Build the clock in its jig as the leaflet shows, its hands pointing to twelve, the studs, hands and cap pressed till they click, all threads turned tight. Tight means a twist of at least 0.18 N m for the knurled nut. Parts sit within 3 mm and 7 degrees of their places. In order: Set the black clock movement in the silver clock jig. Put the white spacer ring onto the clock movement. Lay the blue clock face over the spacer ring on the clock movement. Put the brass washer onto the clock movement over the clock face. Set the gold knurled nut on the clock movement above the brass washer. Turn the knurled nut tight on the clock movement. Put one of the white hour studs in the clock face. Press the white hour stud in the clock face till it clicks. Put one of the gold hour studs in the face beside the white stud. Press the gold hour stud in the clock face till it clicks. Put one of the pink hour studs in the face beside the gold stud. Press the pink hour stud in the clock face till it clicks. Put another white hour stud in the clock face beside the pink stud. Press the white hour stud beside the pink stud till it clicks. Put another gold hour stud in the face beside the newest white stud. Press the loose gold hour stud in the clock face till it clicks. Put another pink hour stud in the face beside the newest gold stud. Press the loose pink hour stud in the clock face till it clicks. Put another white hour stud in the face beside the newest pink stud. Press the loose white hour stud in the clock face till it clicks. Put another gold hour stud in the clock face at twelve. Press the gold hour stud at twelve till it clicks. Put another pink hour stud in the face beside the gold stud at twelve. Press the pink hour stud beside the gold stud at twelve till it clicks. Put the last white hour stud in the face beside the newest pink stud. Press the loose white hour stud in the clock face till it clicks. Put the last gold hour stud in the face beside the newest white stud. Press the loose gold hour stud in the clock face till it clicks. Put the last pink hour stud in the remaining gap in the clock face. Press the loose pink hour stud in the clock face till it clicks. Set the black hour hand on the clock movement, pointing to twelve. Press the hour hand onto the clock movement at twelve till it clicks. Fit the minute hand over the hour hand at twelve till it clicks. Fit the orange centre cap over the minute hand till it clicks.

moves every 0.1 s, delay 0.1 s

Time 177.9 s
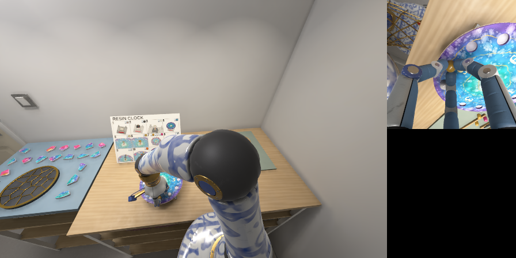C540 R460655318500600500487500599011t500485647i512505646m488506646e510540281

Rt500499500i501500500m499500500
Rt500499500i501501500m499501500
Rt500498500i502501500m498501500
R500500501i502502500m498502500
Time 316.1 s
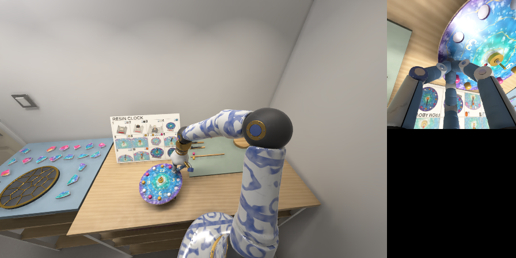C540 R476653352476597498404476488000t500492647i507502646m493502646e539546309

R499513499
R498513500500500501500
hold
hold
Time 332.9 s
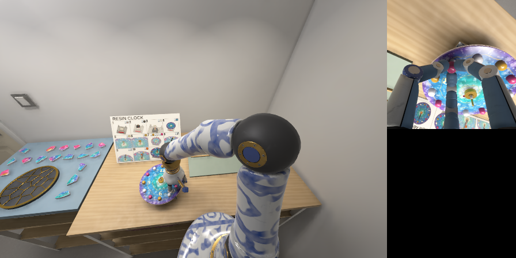C540 R478653329501600501401501488010t500487646i511507646m488507646e528539291

hold
R499502501
R499505501
R499506501
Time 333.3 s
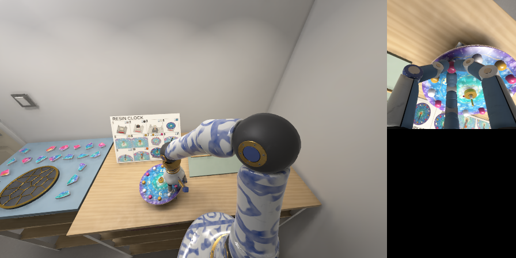C540 R478653329500600500401500488010t500487646i511507646m488507646e528539291

R500505500
hold
hold
R498500500
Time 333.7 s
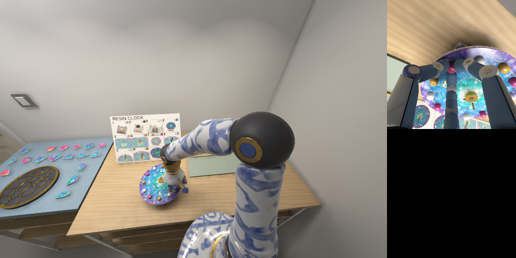C540 R478656329500600500401500488010t500487646i511507646m488507646e527540293

R497500500
hold
Ri488494493m512492493
hold
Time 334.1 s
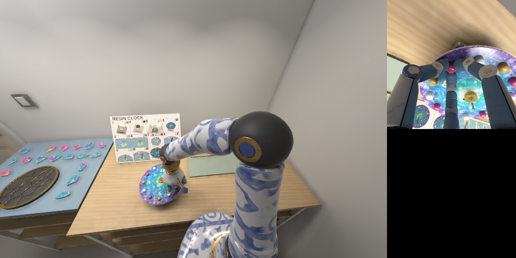C540 R477656329500600500401500488011t500487646i512506646m488507646e527540293

hold
Rt500505498i494497497m507496497
Rt500501500i500500501m501500500
Rt500499500i501501500m499501500
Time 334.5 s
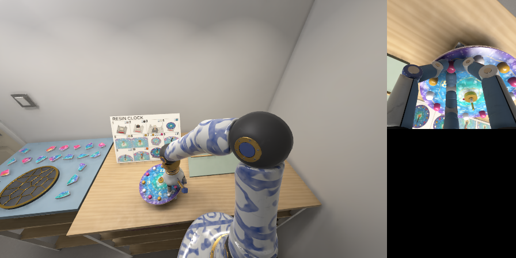C540 R477656329500600500401500488011t500486647i512506646m488507646e527540293

Rt500499500i501501500
R499500500t500498499i502501499m498501499
Rt500498500i502502500m498502500
Rt500496499i504503500m496502500
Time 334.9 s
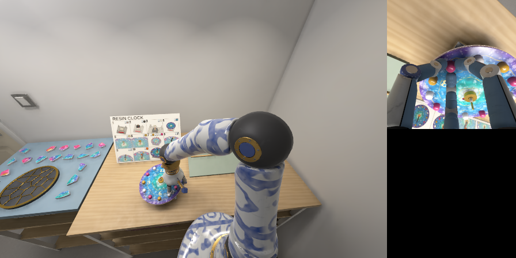C540 R477655329500600500401500488016t500483647i514507646m486507646e527540293

Rt500496500m497502501
hold
Rt500499500
R502497500499500504500m499501500
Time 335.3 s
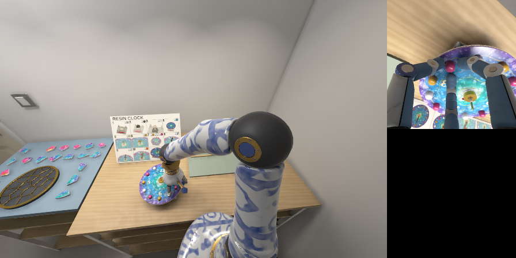C540 R477655329500600500401500488024t500479646i517510646m483509647e527540293

R505491500498499512500
R508489500498500518500t500504500i497498500m504498500
R509493501498500520500
R506498502498500516500t500504500i496498500
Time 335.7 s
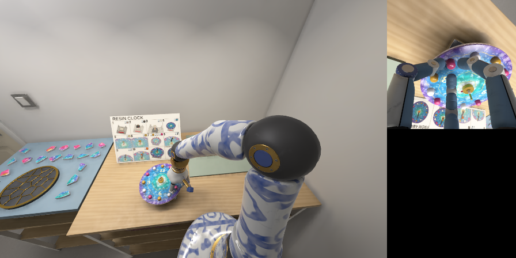C540 R478652329481598498403481488021t500481646i516509646m484509647e531538287

R503499502t500504499i495497498m506497497
R501499501500500502500t500514493i483490490m518490489
Rt500503499i496498499m505497498
R500500500t500510495i488493493m512493493
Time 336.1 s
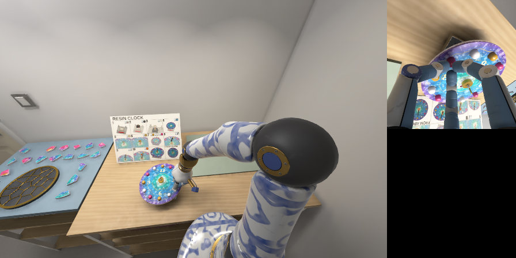C540 R480652330471596497405471488000t500491643i507503642m494503642e534537285

Rt500498503i503502504m497502504
Rt500499503i501502504m498501504
Rt500499503i501501503m499501503
Rt500503501i497499501m502499501
Rt500505500i496498500m504498500
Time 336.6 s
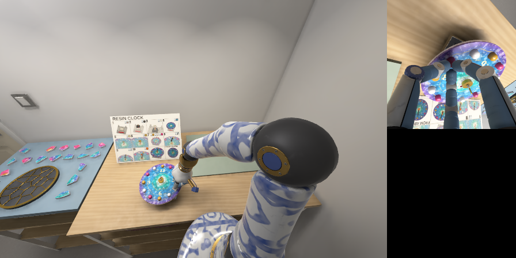C540 R479652330471596496405471488004t500489646i509505647m492504646e534537285

Rt500505500i496498500m504498500
Rt500509495i489494493m511494493
R500501500t500505497i493496496m506496496
R499502500
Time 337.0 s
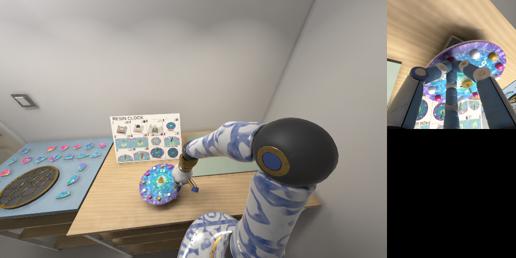C540 R479652330471596496405471488000t500493647i506504647m494504647e534537285

R499503500m506497497
R499504499t500505498i494497497
R499505499
R498508499
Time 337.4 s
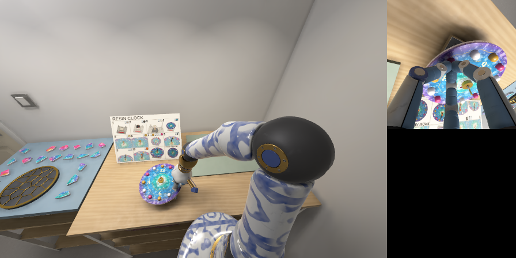C540 R479653330471596497405471488000t500492647i506504647m494503647e534537286

R497510500497500500500
R497511501493499499500
R497512501495499496500t500507497i491496496m509496496
R496513498503500493500
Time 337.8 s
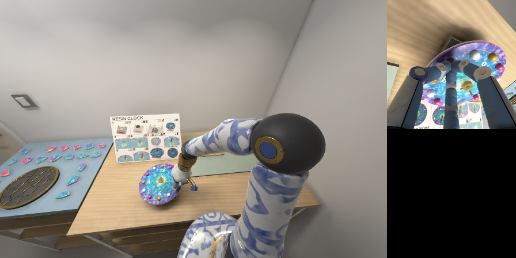C540 R478654330471595491405470489000t500492647i507503646m494503646e535539291

R495513496509501496500
R497513496510501503500
R499514498507501506500
R499514499
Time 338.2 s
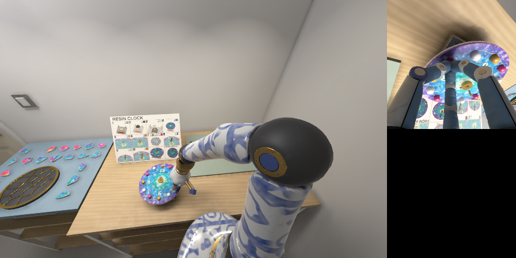C540 R477654330472596503405472487000t500492647i507502645m493502646e532537286

hold
hold
R500505501495499499500
R503496502492498498500
